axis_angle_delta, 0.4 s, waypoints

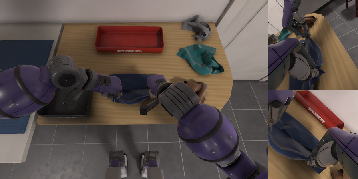R 335 -70 68, -3 -1 -100, 98 18 -3, 0, tips 15 40 125, 17 53 126, 6 45 62, -10 43 56. L 325 81 66, 0 2 -100, -18 98 2, 0, tips 16 -41 123, 16 -55 124, 7 -45 63, -10 -43 56. Base. Head 0 66. Camera 139 0 558, 41 0 -91, 0 -100 0

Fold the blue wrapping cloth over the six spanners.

right position: 0.2 0.0 0.2; rotation: -0.01 0.01 -1.00 0.3; thumb: 0.2 2.1 -0.8; index: 0.3 -2.1 -0.9; middle: 0.0 0.0 0.1; ring: 0.0 -0.1 0.0
left position: 0.2 0.0 0.2; rotation: 0.00 0.71 -0.71 0.4; thumb: 0.1 -1.2 -0.4; index: 0.2 1.2 -0.5; middle: 0.0 0.0 0.0; ring: 0.0 0.0 0.0
base: 0.0 0.0 0.0
head: 0.0 -0.1
